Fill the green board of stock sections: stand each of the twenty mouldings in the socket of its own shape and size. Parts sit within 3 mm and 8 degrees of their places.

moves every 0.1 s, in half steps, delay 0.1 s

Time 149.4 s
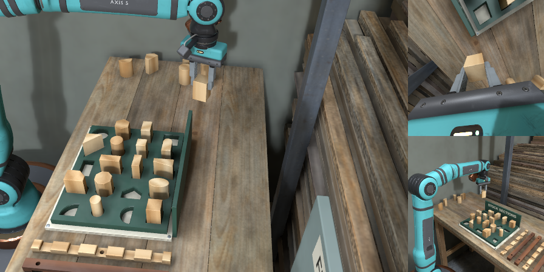C542 R504658476501600500406500534038

R414486411500464500500
R419526417498468501500
R437572436498474501500
R455602454498482501500
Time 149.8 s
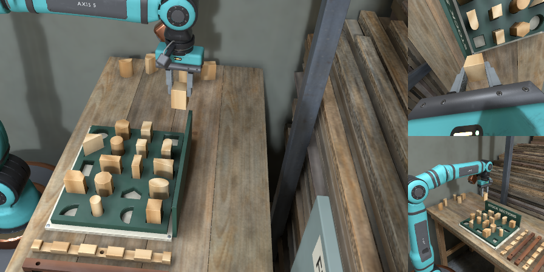C542 R490657462501600501401501515038

R474610475
R485602489
R492578496500498500500
R496556498
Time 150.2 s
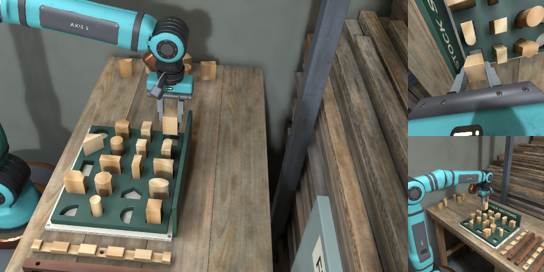C542 R486674458500600500400500509038

R497530500
hold
hold
hold
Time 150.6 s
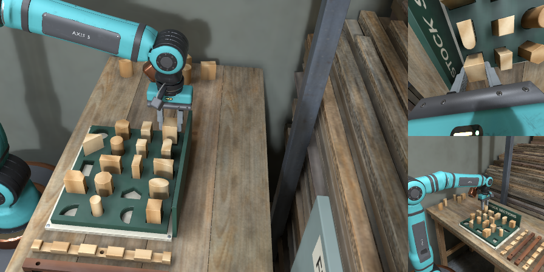C542 R486680458500600500400500508038

hold
hold
hold
R498498501
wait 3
R498500501
R497504500
R497508500
R499510498
R500512500
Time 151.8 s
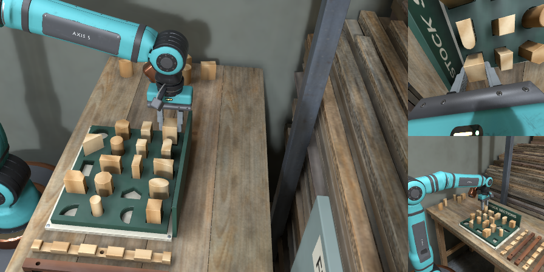C542 R486681458500600500400500508038

R498512501
R498514501
R497512500
R497512500
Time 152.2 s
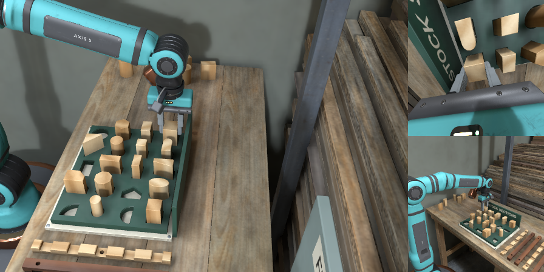C542 R486683458500600500400500508038

R497510500
hold
hold
hold
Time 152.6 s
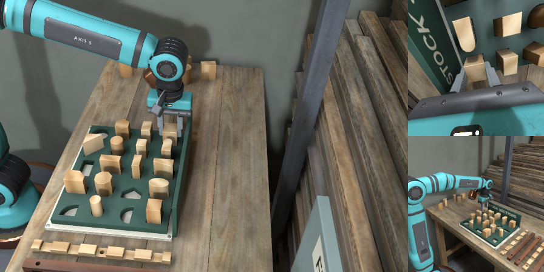C542 R486685458500600500400500508038

R498498501
hold
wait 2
R497498500500500500510
R499498498500500500508
